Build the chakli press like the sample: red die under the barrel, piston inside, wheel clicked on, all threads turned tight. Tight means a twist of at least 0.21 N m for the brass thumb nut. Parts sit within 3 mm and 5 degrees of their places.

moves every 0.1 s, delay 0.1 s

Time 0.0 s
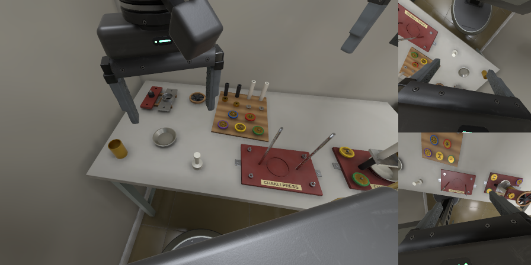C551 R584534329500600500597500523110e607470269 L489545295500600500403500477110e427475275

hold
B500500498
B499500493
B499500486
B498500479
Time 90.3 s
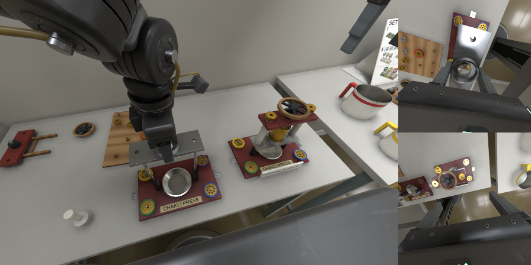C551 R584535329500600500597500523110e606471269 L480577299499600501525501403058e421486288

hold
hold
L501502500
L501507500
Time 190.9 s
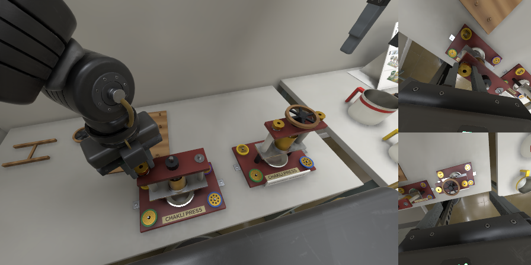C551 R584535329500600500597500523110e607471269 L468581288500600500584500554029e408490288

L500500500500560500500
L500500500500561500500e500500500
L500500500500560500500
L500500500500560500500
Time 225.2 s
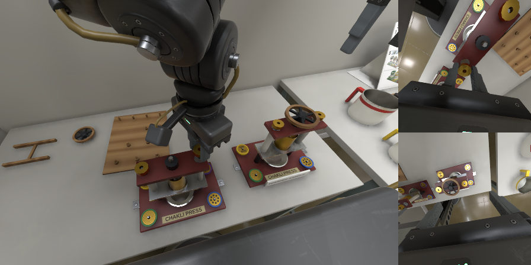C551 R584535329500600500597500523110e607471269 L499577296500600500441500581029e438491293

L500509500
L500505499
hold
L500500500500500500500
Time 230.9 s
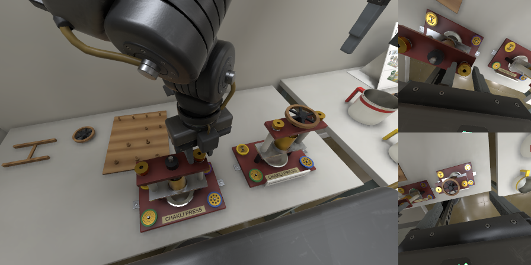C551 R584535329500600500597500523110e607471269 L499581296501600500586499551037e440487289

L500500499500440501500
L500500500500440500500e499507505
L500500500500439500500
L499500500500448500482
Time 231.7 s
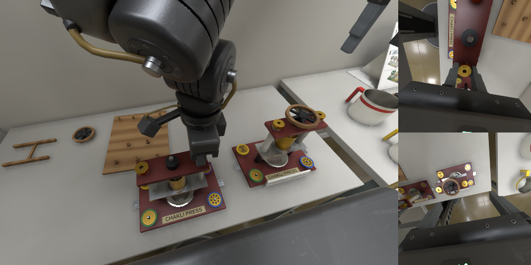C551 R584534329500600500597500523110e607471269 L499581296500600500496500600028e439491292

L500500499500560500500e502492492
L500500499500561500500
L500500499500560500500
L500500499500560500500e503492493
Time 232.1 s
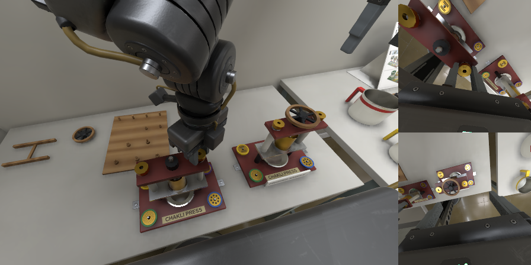C551 R584534329500600500597500523110e607471269 L499581296500600501576500565028e440488289

L500500499500561500500
L500500499500560500500
L500500499500561500500e503493492
L500500499500561500500
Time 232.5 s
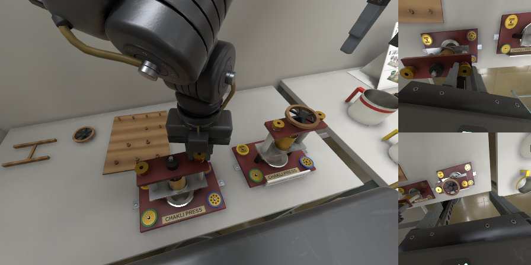C551 R584535329500600500597500523110e607471269 L499581296500600500598500482028e441485287

L500500499500561500500
L500500499500560500500e504493492
L500500499500561500500
L500500499500560500500
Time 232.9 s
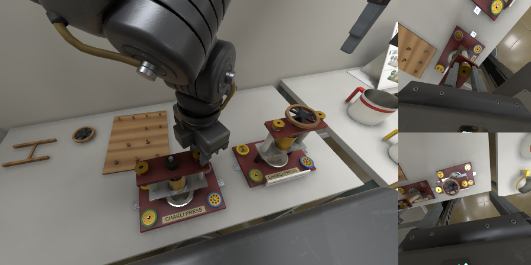C551 R584534329500600500597500523110e607471269 L499581296500600500546500411028e442482283

L500500499500560500500e504493492
L500500499500560500500
L500500499500560500500
L500500499500560500500e505493491
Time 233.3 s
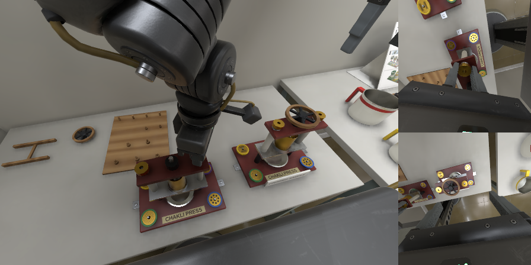C551 R584534329500600500597500523110e607471269 L499581296500600500470500404028e444479280

L500500499500560500500
L500500500500561500500
L500500500500560500500e506494491
L500500500500556500500
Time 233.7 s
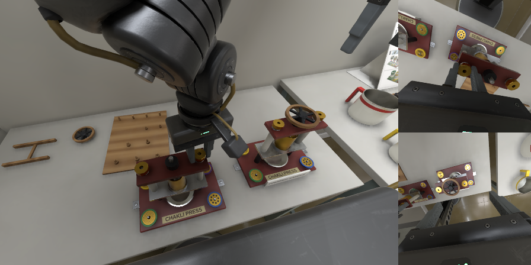C551 R584534329500600500597500523110e607471269 L499581296500600500403500474028e446477277

L500500500500536500500
hold
hold
L500500500500500500500
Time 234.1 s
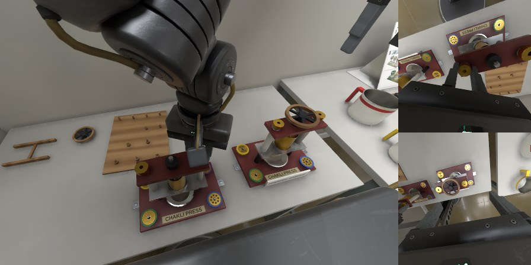C551 R584534329500600500597500523110e607471269 L499581296500600500404500527028e448475274

hold
L500500500500496500510
L500500500500475500509
L500500500500453500500e496503506
L500500500500442500500
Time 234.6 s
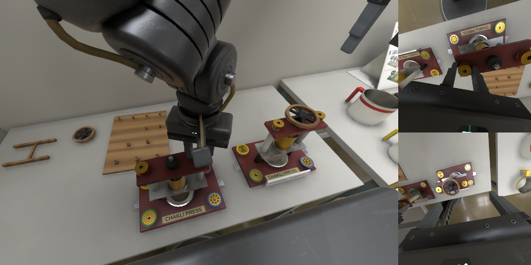C551 R584534329500600500597500523110e607471269 L499581296500600500401500513038e447476275

L500500500500440500500
L500500500500439500500e494506508
L499500500500440500500
L500500499500440500500
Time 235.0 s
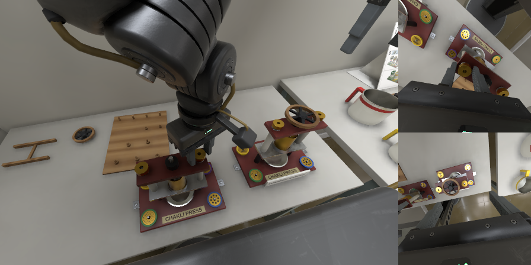C551 R584535329500600500597500523110e607471269 L499581296500600500427500431037e445478279

L500500500500440500500e495505507
L500500500500440500500
L500500500500439500500
L500500500500440500500
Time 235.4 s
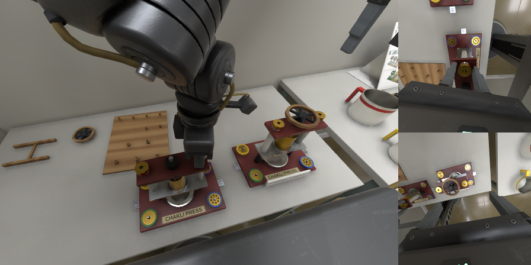C551 R584534329500600500597500523110e607471269 L499581296500600500508500400037e443481282

L499500500500440500500e498505506
L499500500500440501500
L500500500500440501500
L500500500500439500500
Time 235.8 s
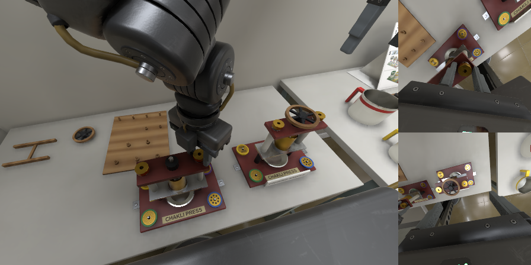C551 R584535329500600500597500523110e607471269 L499581296501600500576500435037e441483285

L500500500500439500500e497506506
L500500500500440500500
L500500499500439500500
L500500499500440500500
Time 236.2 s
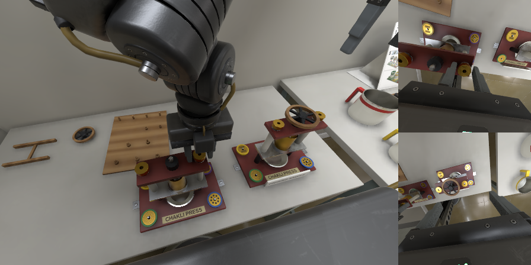C551 R584535329500600500597500523110e607471269 L499581296500600500595500530037e440487289

L499500500500440501500e500506505
L499500500500439501500
L500500500500439500500
L500500500500441500500e498507506
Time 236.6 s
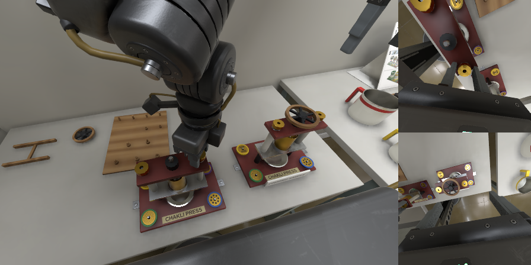C551 R584535329500600500597500523110e607471269 L499581296499600501535500594037e440490291

L500500500500448500482
L500500499500489500500
L500500499500535500500e501494496
L500500500500557500500
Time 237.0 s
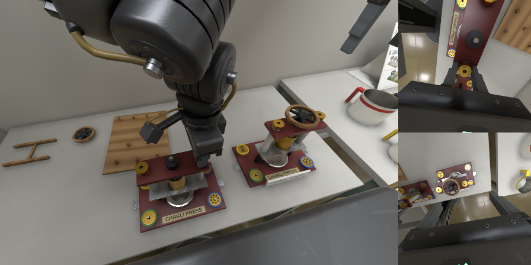C551 R584535329500600500597500523110e607471269 L499581296500600500477500597029e439492293

L500500499500560500500
L500500499500561500500e501492492
L500500499500560500500
L500500499500560500500
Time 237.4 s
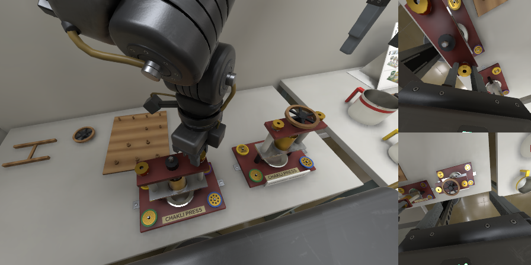C551 R584535329500600500597500523110e607471269 L499582296500600501549500587029e440489291

L500500499500560500500e502492493
L500500499500561500500
L500500499500561500500
L500500499500560500500e503492492
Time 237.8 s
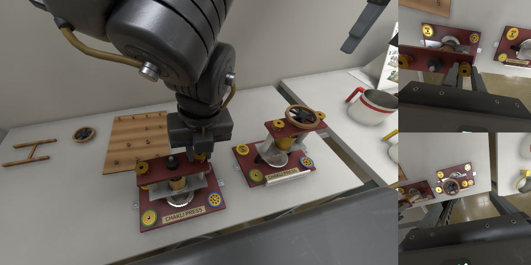C551 R584535329500600500597500523110e607471269 L499581296500600501600500504029e441486288

L500500499500561500500
L500500499500561500500
L500500499500561500500e503493492
L500500499500560500500
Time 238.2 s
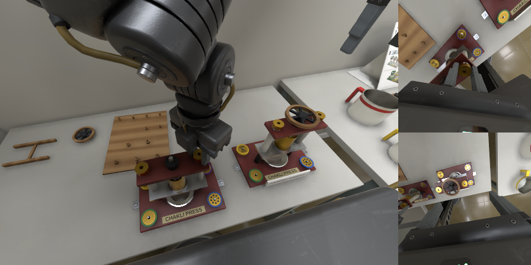C551 R584535329500600500597500523110e607471269 L499581296500600500565500424029e442483285

L500500499500560500500
L500500499500560500500e505493492
L500500499500560500500
L500500499500561500500
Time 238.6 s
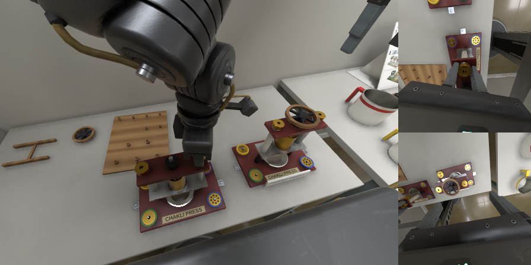C551 R584535329500600500597500523110e607471269 L499581296500600500482500402029e444480281

L500500499500561500500e505494491
L500500499500560500500
L500500499500561500500
L500500499500561500500e507493491
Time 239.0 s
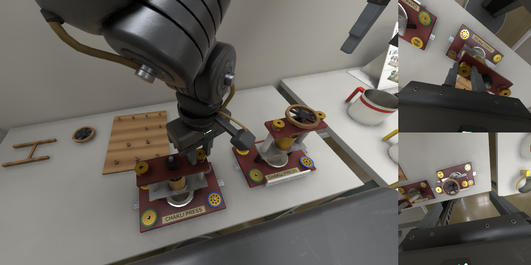C551 R584534329500600500597500523110e607471269 L499581296500600500412500453029e446477278

L500500499500557500500
L500500499500535500500
L500499499500513500500
hold
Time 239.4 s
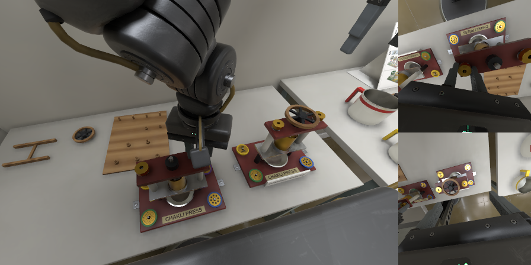C551 R584535329500600500597500523110e607471269 L499582296500600500403500526029e448475275

hold
L500499499500475500510
L500499499500450500508e495504506
L500499499500440500500
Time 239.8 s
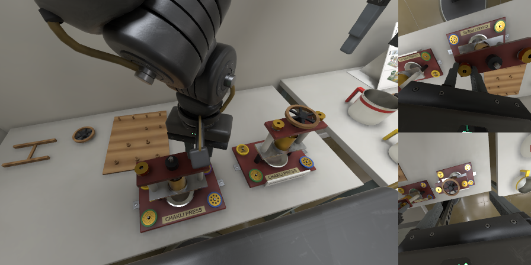C551 R584535329500600500597500523110e607471269 L499582296500600500403500524029e447476275

L500500500500438500500
L500500500500438500500e494506509
L500500501500440500500
L500500500500440500500
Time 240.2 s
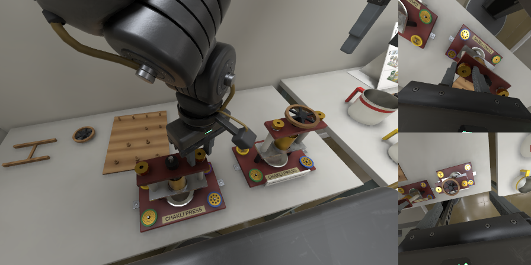C551 R584535329500600500597500523110e607471269 L499581296500600500427500431037e445478279

L500500500500440500500e495506507
L499500500500440500500
L500500500500439500500
L500500500500439500500e497506507
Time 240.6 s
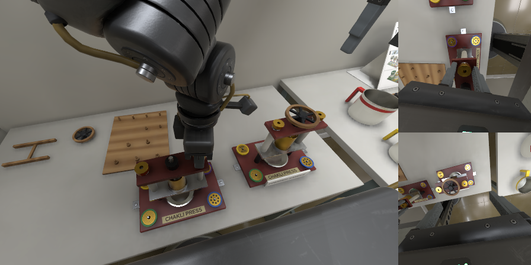C551 R584535329500600500597500523110e607471269 L499581296500600500496500400037e443481282

L500500500500439500500
L500500500500440500500
L500500500500440500500
L500500500500440500500e499505505
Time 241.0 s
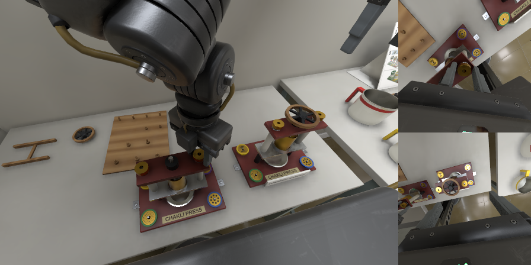C551 R584535329500600500597500523110e607471269 L499581296501600500583500445037e441484286

L499500500500440501500
L499500499500440501500
L500500499500440500500
L500500500500440500500e498507506
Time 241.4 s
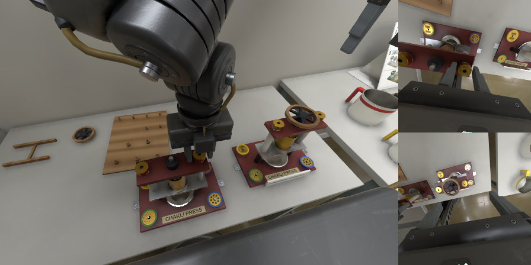C551 R584535329500600500597500523110e607471269 L499581296500600501595500530037e440487289

L500500500500439500500
L500500499500439500500
L500500500500440500500e499506506
L500500500500440500500
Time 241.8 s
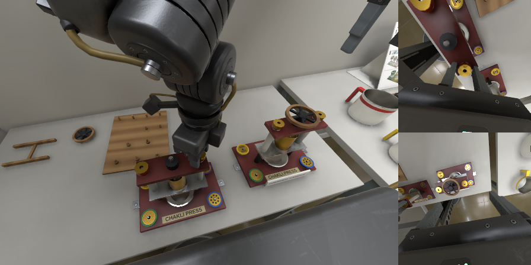C551 R584534329500600500597500523110e607471269 L499581296500600501535500594037e439490292

L500500500500447500482
L500500500500490500500
L500500500500534500500e501494495
L500500499500556500500
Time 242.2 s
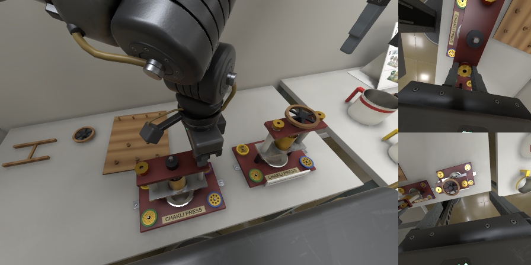C551 R584535329500600500597500523110e607471269 L499582296500600500477500597027e439493294

L500500499500560500500
L500500500500561500500e501492493
L500500500500560500500
L500500500500560500500
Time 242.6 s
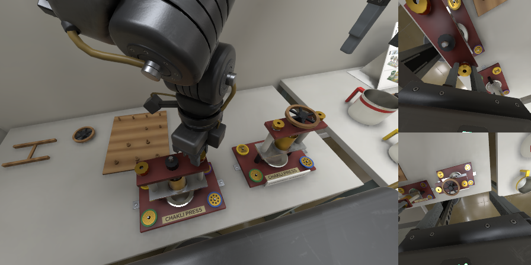C551 R584535329500600500597500523110e607471269 L499581296500600501559500580027e440489291

L500500500500560500500e502492493
L500500500500560500500
L500500500500560500500
L500500500500560500500e503492492
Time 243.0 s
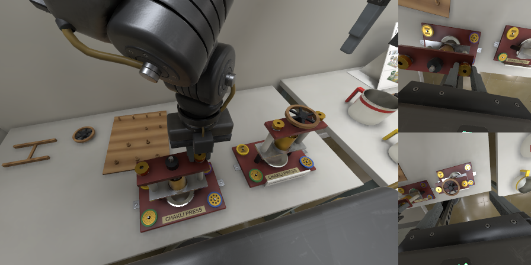C551 R584535329500600500597500523110e607471269 L499582296500600500600500503027e441486288

L500500499500561500500
L500500499500560500500
L500500499500560500500e504493492
L500500499500561500500
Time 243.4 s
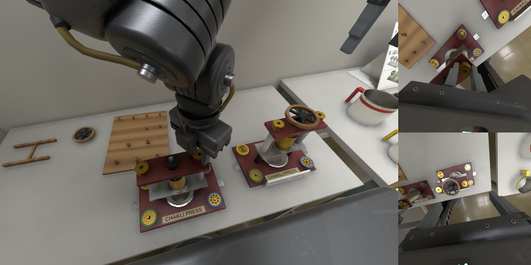C551 R584535329500600500597500523110e607471269 L499582296500600500566500425027e442483285

L500500499500560500500
L500500499500561500500e505493492
L500500499500561500500
L500500499500560500500
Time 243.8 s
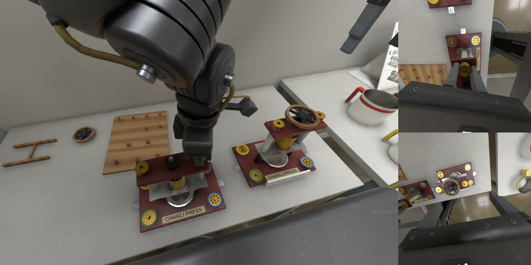C551 R584535329500600500597500523110e607471269 L499582296500600500482500402027e444480281

L500500499500561500500e505494491
L500500499500561500500
L500500499500560500500
L500500499500560500500e507493491
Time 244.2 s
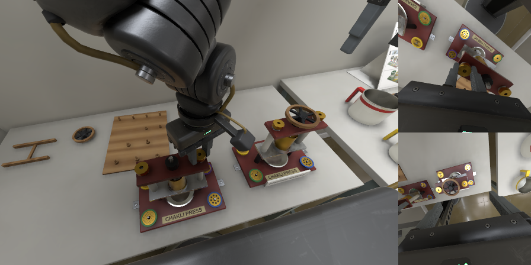C551 R584535329500600500597500523110e607471269 L499582296500600500417500444027e446477278

L500500499500556500500
L500500499500536500500
L500500499500513500500
hold
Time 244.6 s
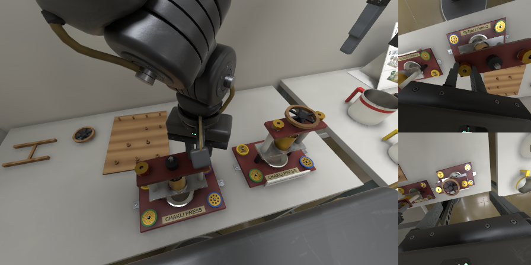C551 R584535329500600500597500523110e607471269 L499582296500600500403500525027e448475275

hold
L500500499500476500510
L500500499500452500500e495504506
L500500499500442500500
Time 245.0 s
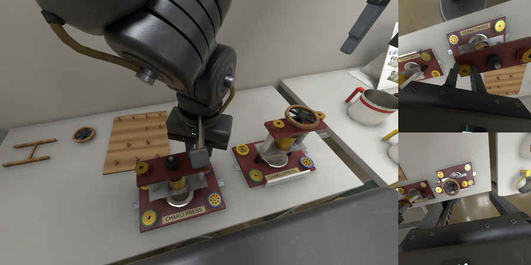C551 R584535329500600500597500523110e607471269 L499582296500600500401500515027e447476275

L500499500500442500500
L500499500500442500500e494505508
L500500501500443500500
L500500500500443500500
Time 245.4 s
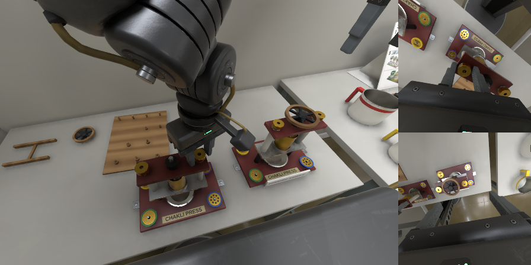C551 R584535329500600500597500523110e607471269 L499582296500600500417500444037e445478279

L500500500500443500500e495506507
L500500500500442500500
L500500500500442500500
L499500500500442500500e497505506
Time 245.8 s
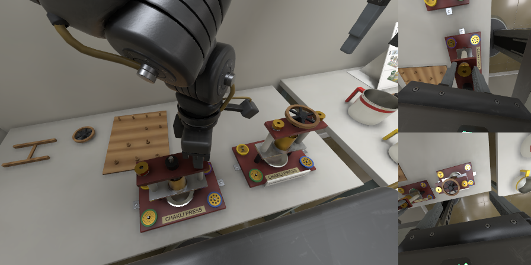C551 R584535329500600500597500523110e607471269 L499582296500600500498500400037e443481282

L499500500500442500500
L500500499500443500500
L500500500500442501500
L500500500500443501500e499506505
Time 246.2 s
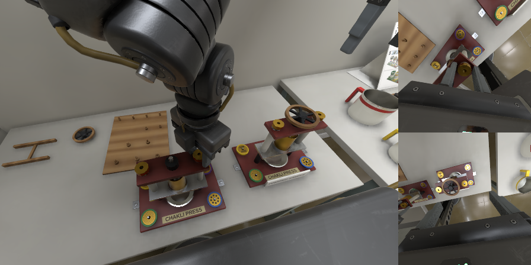C551 R584535329500600500597500523110e607471269 L499582296501600500575499434037e441484286

L500500500500443500500
L500500500500442500500
L499500500500442500500e499505506
L499500500500443500500
